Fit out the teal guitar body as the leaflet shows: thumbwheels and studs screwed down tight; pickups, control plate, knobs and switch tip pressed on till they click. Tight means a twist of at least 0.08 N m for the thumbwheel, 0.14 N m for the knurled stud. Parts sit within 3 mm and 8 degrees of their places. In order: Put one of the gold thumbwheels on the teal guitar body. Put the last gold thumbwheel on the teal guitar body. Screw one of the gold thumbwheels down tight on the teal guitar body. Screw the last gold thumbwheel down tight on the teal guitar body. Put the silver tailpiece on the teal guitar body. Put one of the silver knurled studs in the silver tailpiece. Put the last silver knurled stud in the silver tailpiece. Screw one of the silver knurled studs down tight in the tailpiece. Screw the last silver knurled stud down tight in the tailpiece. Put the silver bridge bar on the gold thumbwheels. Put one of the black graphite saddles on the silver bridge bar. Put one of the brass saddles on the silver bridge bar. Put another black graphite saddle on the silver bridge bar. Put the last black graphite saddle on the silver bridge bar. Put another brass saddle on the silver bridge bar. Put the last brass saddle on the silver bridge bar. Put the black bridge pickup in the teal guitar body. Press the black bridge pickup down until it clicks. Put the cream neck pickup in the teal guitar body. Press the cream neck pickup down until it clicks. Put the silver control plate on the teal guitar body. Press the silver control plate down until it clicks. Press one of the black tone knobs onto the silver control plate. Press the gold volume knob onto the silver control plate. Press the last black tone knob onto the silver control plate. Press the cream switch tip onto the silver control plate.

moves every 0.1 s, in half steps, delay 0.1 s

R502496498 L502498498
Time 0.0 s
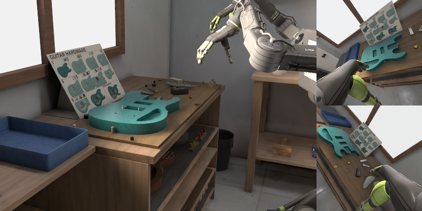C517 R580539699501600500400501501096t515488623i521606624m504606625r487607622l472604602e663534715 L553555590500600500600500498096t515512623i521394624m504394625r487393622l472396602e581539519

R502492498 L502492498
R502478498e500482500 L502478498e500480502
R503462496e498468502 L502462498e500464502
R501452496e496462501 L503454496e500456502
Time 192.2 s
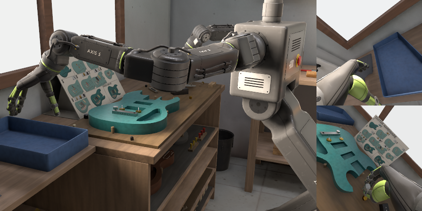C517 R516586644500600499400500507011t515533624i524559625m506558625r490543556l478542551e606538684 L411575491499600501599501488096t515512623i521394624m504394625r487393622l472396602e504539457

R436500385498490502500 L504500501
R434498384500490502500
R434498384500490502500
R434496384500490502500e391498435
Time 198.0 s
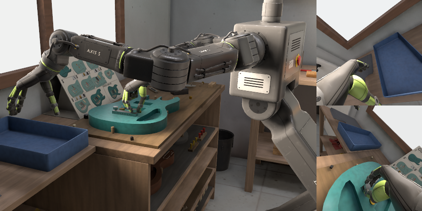C517 R476603576498600498400498494011t515533624i524559625m506559625r490543556l478542551e549549640 L411575492499600501599501488096t515512623i521394624m504394625r487393622l472396602e505539457

R502500498501570494500e476498440
R502498500500566498500
R504498501502540500500
R504498501500514500500
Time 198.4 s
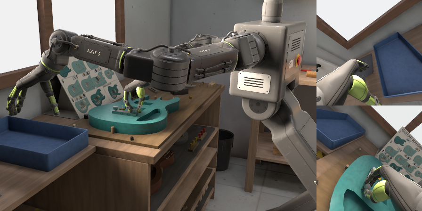C517 R476603575500600499407501537011t514533624i523559625m506559625r490543556l478542551e545549630 L411576491499600501599501488096t515512623i521394624m504394625r487393622l472396602e505539457

R504498503500502500500
hold
Rt502513496i499493498m500495498
R502498500t501504499i499497499m500498499
Rt500499500i500501500m500501500
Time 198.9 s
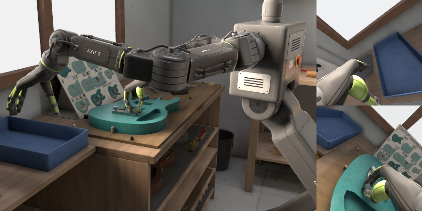C517 R476603575500600499407501538012t514532624i524559625m506559625r490543556l478542551e545549630 L411575491499600501599501488096t515512623i521394624m504394625r487393622l472396602e505539457

Rt500497500i500503500m500503500
Rt500495500i500505500m500505500
Rt500493500i500508500m500508500r500498504l500498504
Rt501495500i500506500r500499504l500499503
Rt501498500r500498507l501498506
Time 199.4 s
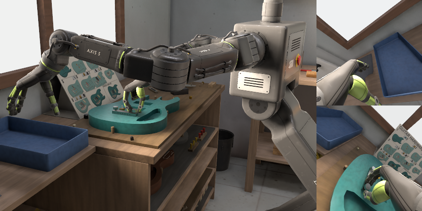C517 R476603575500600499407501538024t514527624i524566625m506566625r490542558l478541552e545549630 L411576491499600501599501488096t515512623i521394624m504394625r487393622l472396602e505539457

Rr500500504
Rr500500504l500500503 Li499500500m500507500r500502500
Rr500500502l500500502 Li497500500m500533494r500520501l501508504
Rr500500502l500500502 Li495500500m501556473r501552487l503537506
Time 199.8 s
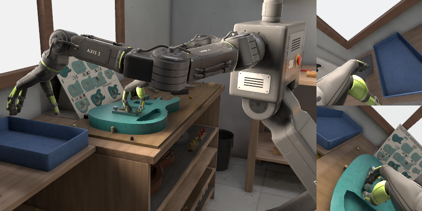C517 R476603575500600499407501538027t515526624i524568625m506568625r490541563l478540557e545549630 L411576491499600501599501488096t515512623i521394624m504398625r487395622l472396602e505539457

Li495500500m502552456r502563458l507561486
Rr500499501 Lm502529460r502544447l507556457
Rr500499501 Lm501509477r502516459l505528452
Rl501499501 Lm501503492r501502485l501504471
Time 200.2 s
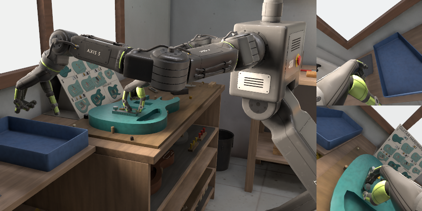C517 R476603575500600499407501538027t515526624i524568625m506568625r490541565l478540559e545549630 L411576491499600501599501488072t515512623i515395624m506455582r489460577l480462579e505539457

Rr500500501 Lm500501494r500500498l500499493
Lm500500496r500500498l500500498
Lr500500498l500500498
Lr500500498l500500498
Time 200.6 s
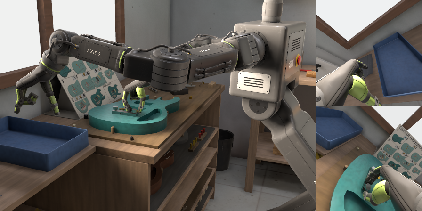C517 R476603575500600499407501538027t515526624i524568625m506568625r490540566l479539560e545549630 L411576491499600501599501488071t515512623i515395624m506457575r490460569l479461561e505539457

Lr500500498
R504492501 Lt500492502i500514502
R504478501 Lt500488501i500517498
R504462503 L505496507500496500500t500488501i500516496
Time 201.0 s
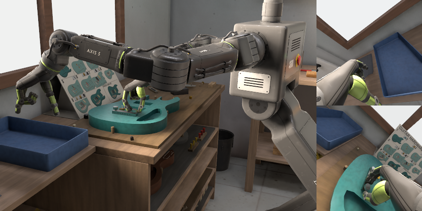C517 R476601575500600499407501538027t515526624i524568625m506568625r490540566l479539560e545548630 L411576491499600501599501488059t515506625i515407625m506457575r490460566l479461560e505539457

R503446504 L514496528500486500500t500490498i500512486
R507434511 L527496552500476500500t500491494i501512485
R513426522e503458521 L542498580498462500500t500488486i501511488
R523428537500498500500e509452536 L551498600498450500500t500489484i501510495
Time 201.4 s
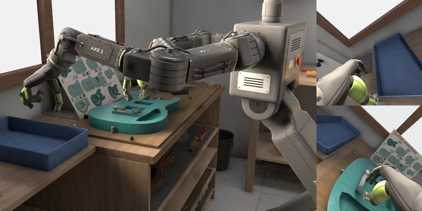C517 R477588578500600499407500538027t515526624i524568625m506568625r490540566l479539560e545542633 L416576501500600501600500506036t516492619i516423609m506457575r490460566l479461560e503540459

R535436559e523442557 L556496612500444500500t501489488i501509499e477508525
R544450578500498498500e536452575 L557494616500440500500t501488494i501505500e441520577
R554470596500496498500e551478589 L557496618498440500500t501489498i500505500e432528600
R557486600e560496593 L556500614498444498500i500501499
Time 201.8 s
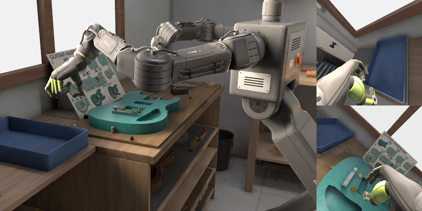C517 R486578594500600499407500536027t515526624i524568625m506568625r490540566l479539560e553533649 L428576526499600501588500547018t517477607i517431608m506457575r490460566l479461560e492544474

R551496587500496500500 L548496595498452498500t500499499i501506498m500500498r500499499l500499499
R543498570e551516559 L542498580500460498500t500502500i500502500m500500499r500499500e463472582
R540500564500498498500e525516527 L539498572500462498500t500499500m500500501e471432571
R545498574500498498500e563512559 L542494578500458500500t501497500m500500501l500500501e477408586
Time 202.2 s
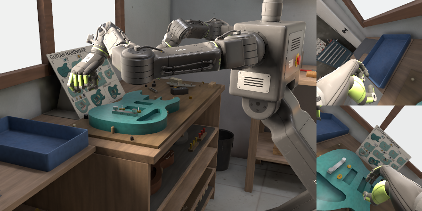C517 R496578610501600500406501534027t515526624i524568625m506568625r490540566l479539560e565535664 L437576544500600501568499573015t517476606i517435608m506457573r490460566l479460559e483538492

R551498591498496500500e580506569 L546496593500452500500t500497499i500503499l500501500e482408609
R557500604498496500500e596506567 L553498604498446500500t501492497i502509496m500500497r500500497l500500498e491424628
R561496607500496500500e605504560 L556498610498444500500t500499500i500499500m500499500r500501500l501500500e501444643
R563498607500496500500e612506553 L553516604500446500500i499497501m500500501e512466637
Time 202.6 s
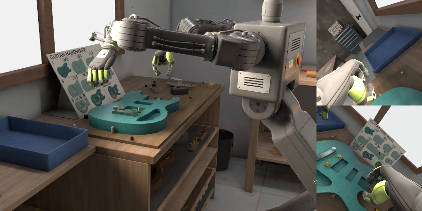C517 R507578632500600499405501531027t515526624i524568625m506568625r490540566l479539560e586536678 L448576566500600500536500593005t517469605i519440606m506457572r490460565l479461558e481522518

R561498607500496500500e616506541 L549536591500452500500r500500502l500500501e520488624
R556498596e605504530 L537552569502462500500e521502602
R546498581500498500500 L526566548502474500500e518516575
R533498557 L515566524502486498500e510526548
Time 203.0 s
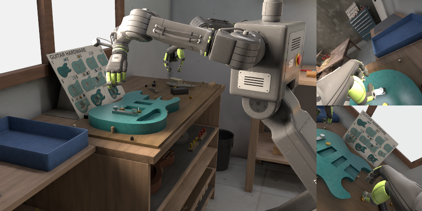C517 R519578653500600499404500529027t515526624i524568625m506568625r490540566l479539560e608537685 L456587582500600500507500600011t517472606i517435608m506457574r490460566l478461559e486521540

R522498535500498500500 L507558509502494498500e505526527
R510496515 L502542500e500522514
R503496504 L500528498
L500512498
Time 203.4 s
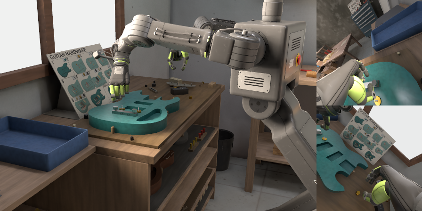C517 R522578658500600498404500528027t515526624i524568625m506568625r490540566l479539560e614537685 L457597584501600500504500600011t517472606i517435608m506457574r490460566l478461559e486526544

L502504498500500500500
R502498498
hold
hold
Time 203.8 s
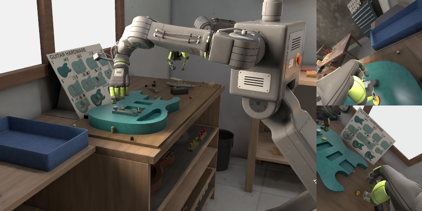C517 R522578658500600499404501528027t515526624i524568625m506568625r490540566l479539560e614537685 L457597584501600500504500600011t517472606i517435608m506457574r490460566l478461559e486526544

hold
R501498496 L501498496
R499498494
L501498496
hold
R500498498
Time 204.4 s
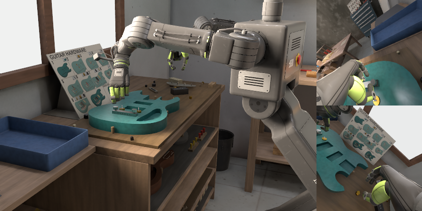C517 R522578658500600499404501528027t515526624i524568625m506568625r490540566l479539560e614537685 L457598584501600500504500600011t517472606i517435608m506457574r490460566l478461559e486526544

hold
L500500498
L503510496
L504522497
L502524498
L502518498
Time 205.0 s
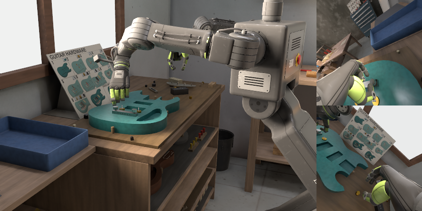C517 R522578658500600499404501528027t515526624i524568625m506568625r490540566l479539560e614537685 L457601584501600500504500600011t517472606i517435608m506457574r490460566l478461559e486529544

L502512498
L500506498
L500502498
hold
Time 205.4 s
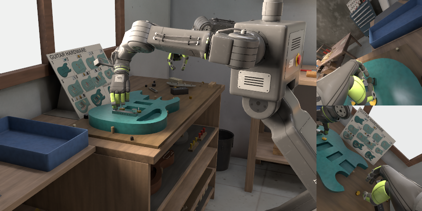C517 R522578658500600499404501528027t515526624i524568625m506568625r490540566l479539560e614537685 L457603584501600500504500600011t517472606i517435608m506457574r490460566l478461559e486530545

hold
Lt500499500i500501500
Lt500495500i500505500
hold
Lt500497500i500505500
Lt500502500i500505500
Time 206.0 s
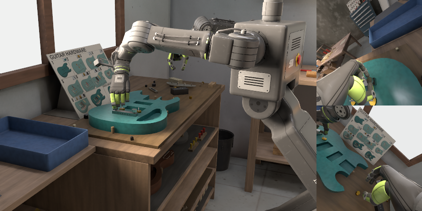C517 R522578658500600499404501528027t515526624i524568625m506568625r490540566l479539560e614537685 L457604584501600500504500600006t517469607i518438608m506457574r490460566l478461559e486530545

L501498496t501500499i501502499m500500499r500500499
Lt501495498i501505497m500500497r500500497l501500498
Lt501491496i501507495
Lm500500497r500500497l501499497
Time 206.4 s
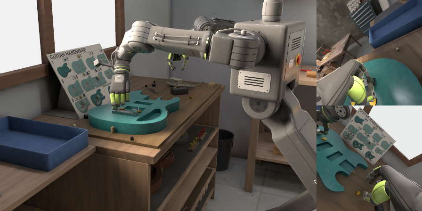C517 R522578658500600499404501528027t515526624i524568625m506568625r490540566l479539560e614537685 L457604584501600500504500600006t518469606i518440608m506457573r490460565l479461558e486530545

L501498496500520500500t501491496i502508496m500500497r500500497
L499498496500554500500m500500497r500500497l500500498
L499498494502584500500m500500497r500500497l500500498e491464462
L497498494502604500500i501509496m500500497r500500497l500500498
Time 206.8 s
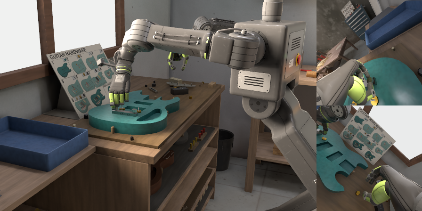C517 R522578658500600498404501528027t515526624i524568625m506568625r490540566l479539560e614537685 L457604584500600500530500595005t518468606i519439608m506457569r490460561l479460555e485525540

L497498496500614500500e485476429
L497498496500616500500m500500497r500499497l500499498
L496500497500616498500e487498401
L496500497500616500500
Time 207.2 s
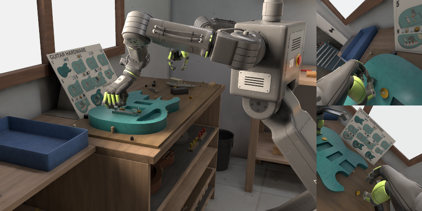C517 R522578658500600498404500528027t515526624i524568625m506568625r490540566l479539560e614537685 L457603583500600500591500540005t518468607i518440608m506457566r490459558l479459553e482521522

L498500500502616500500t500492496m500499498r499499499l500499498e497520387
L498500500502616498500
L500500500502606500500
L500500498500590500500m500499499r500499499
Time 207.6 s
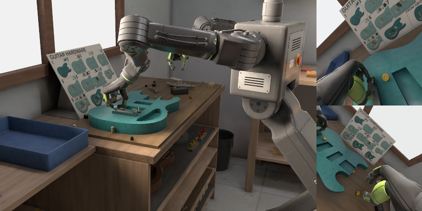C517 R522578658500600499404500528027t515526624i524568625m506568625r490540566l479539560e614537685 L456603583500600500590500457005t518468607i518439608m506456563r490458557l478458551e482524500

L502500498500580500500
L502500498500570498500
L502500498502558498500
L502500498502550500500
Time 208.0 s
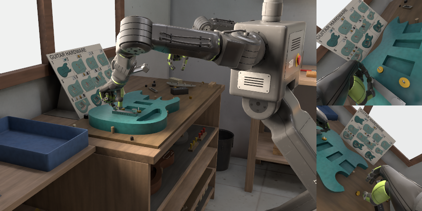C517 R522578658500600499404501528027t515526624i524568625m506568625r490540566l479539560e614537685 L456603584500600500552500415005t518468606i518439608m506455563r490458556l478458551e483523495

L502500500500548500500e497532492
L502500500500548498500e496560487
L502500500500554498500e495572493
L502500500500564500500
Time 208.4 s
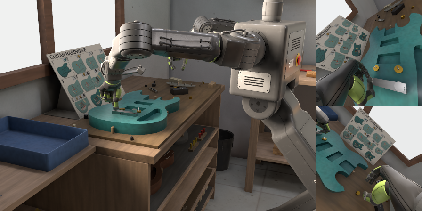C517 R522578658500600499404501528027t515526624i524568625m506568625r490540566l479539560e614537685 L456603584500600501518501402005t518468606i518439608m506455563r490458556l478458551e483533493

L504500501500568500500e495572522
L504500501500578500500e495580540
L504500499500594500500
L504500499500608500500
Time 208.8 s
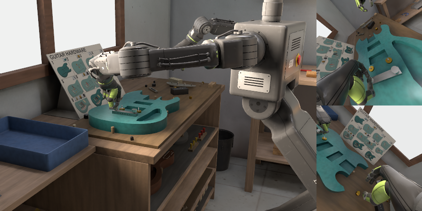C517 R522578658500600499404501528027t515526624i524568625m506568625r490540566l479539560e614537685 L456603585500600501464501407005t517468606i518439608m506455563r490458556l478458551e482546502

L504502499500614500500
L506502499500612500500e501494633
L506500499500598500500
L504500497498574500500
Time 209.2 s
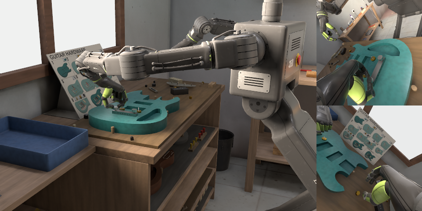C517 R522578658500600499404501528027t515526624i524568625m506568625r490540566l479539560e614537685 L456603585500600502407501462005t517468606i518439608m506455563r490458556l478458551e481546527

L504500497498540502500
hold
hold
hold
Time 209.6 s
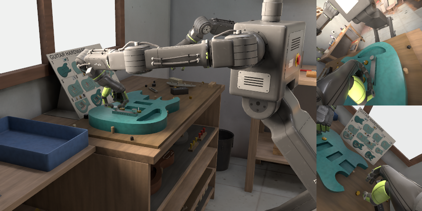C517 R522578658500600499404501528027t515526624i524568625m506568625r490540566l479539560e614537685 L456603585501600502401501487006t517468606i518439608m506455563r490458556l478458551e483546533

L503500496498496502500t500495498i501506497
L503500496498488502500t500499500i500501500
L501500496500464502500t500502500i500498500
L501500496500434502500t500504500i499496500e488502420
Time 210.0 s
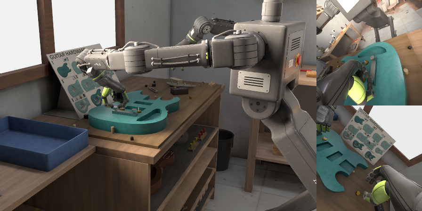C517 R522578658500600499404501528027t515526624i524568625m506568625r490540566l479539560e614537685 L456603585500600501402501481006t517468607i518439608m506455563r490458556l478458551e482547529

L499500496500406502500t500504500
L499500496500390500500e498494375
L498498498500386500500t501500500i500498500m500501503r500501502l500501501
L498494498502390500500m500501507r500503503l501503503
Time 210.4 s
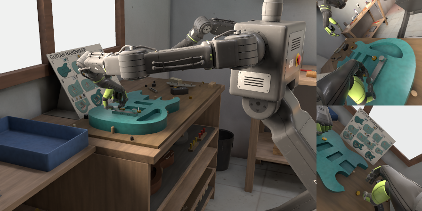C517 R522578658500600499404501528027t515526624i524568625m506568625r490540566l479539560e614537685 L456604584500600500437500422012t517472607i517435608m506455563r490458556l478458551e481546505

L500494500504402503500m500502507r500501506l500501504e513470419
L500496500504416503500i500500499m500501507r500501504l500501503
L502496498502426500500m500500505r500500503l500500506
L502496498502432500500r500500502e505466478
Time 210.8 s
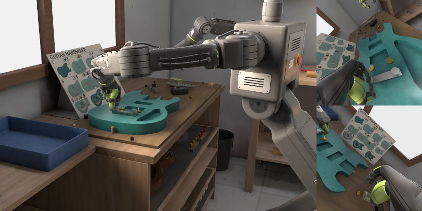C517 R522578658500600499404501528027t515526624i524568625m506568625r490540566l479539560e614537685 L455604584500600500500500400011t518472606i517434608m506457571r490460562l478460555e483539492

L502496498502436500500r500500502l501501504
L504496499500438500500m500500501r500500502l501500501
L502498498500438500500r500500502l501500501
L502498498500430500500r500500502
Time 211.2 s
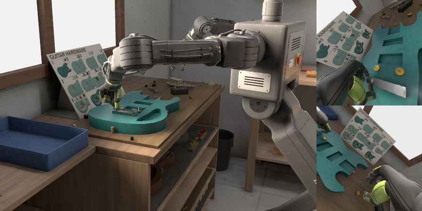C517 R522578658500600499404501528027t515526624i524568625m506568625r490540566l479539560e614537685 L456604584500600500546500411011t518472606i517434607m506457574r490460564l479461559e484535491

L502498498500422500500r500500502
L502496500500416502500
L502498500500402502500
L502498498500390500500
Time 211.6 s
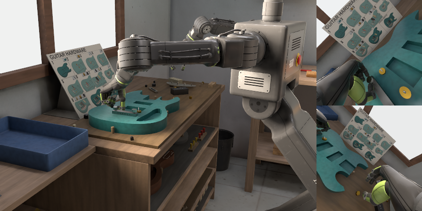C517 R522578658500600499404501528027t515526624i524568625m506568625r490540566l479539560e614537685 L456603583500600501588500452011t518472606i517434607m506457574r490460566l479461560e482538498

L502498498500384500500
L504498499498382500500
L504498499498382500500e500522609
L506500499498382500500e506504608
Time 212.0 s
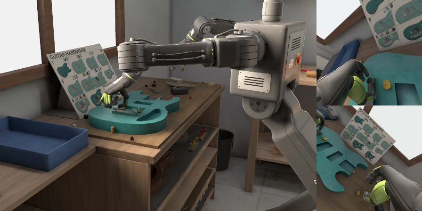C517 R522578658500600499404501528027t515526624i524568625m506568625r490540566l479539560e614537685 L456603583500600502594500535011t518472606i517434607m506457574r490460566l479461560e480543518

L508500499496382497500e512472608
Re500494502 L506498499498384498500e517452601
Re500498502 L504496501498396500500e519456585
Re498502502 L504496499498414500500e520478565
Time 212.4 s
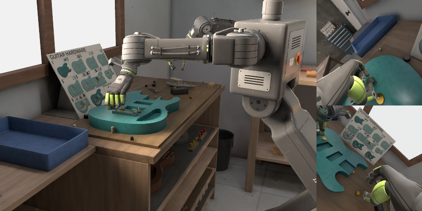C517 R522578658500600499404501528027t515526624i524568625m506568625r490540566l479539560e614536685 L457604584500600501535499594011t518472606i517434607m506457574r490460566l479461560e483535538

L502494498500450500500
L501500496500482500500
L500498498
hold
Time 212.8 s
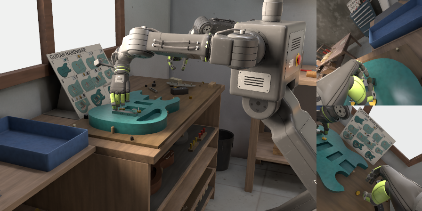C517 R522578658500600499404501528027t515526624i524568625m506568625r490540566l479539560e614536685 L457604584500600500504500600011t518472606i517434607m506457574r490460566l479461560e485535543

Lt500495500i501504500
hold
Li501505500
Lt500502500i500505501
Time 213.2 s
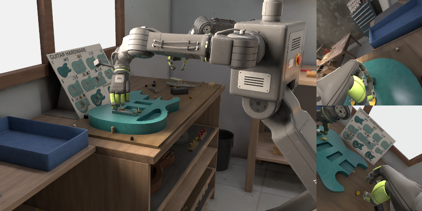C517 R522578658500600499404501528027t515526624i524568625m506568625r490540566l479539560e614536685 L457604584500600500504500600006t518469607i518438608m506457574r490460566l479461560e485535543

Li499500500
Lt500498498i500502498r500500499l500500499
Lt501493497i501504497m500500497r500500497l500500497
Lt501491496i502507496
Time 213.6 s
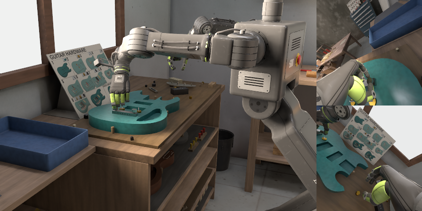C517 R522578658500600499404501528027t515526624i524568625m506568625r490540566l479539560e614536685 L457604584500600500504500600006t518469606i518439607m506457573r490460565l479461559e485535543

L501498496500504500500i501507497m500500497r500500497
L501498496502530500500t500492497i501508497m500500497r500500497l501499497
L499498496502564500500m500500497e491472473
L497498494500592498500m500500497r500500497
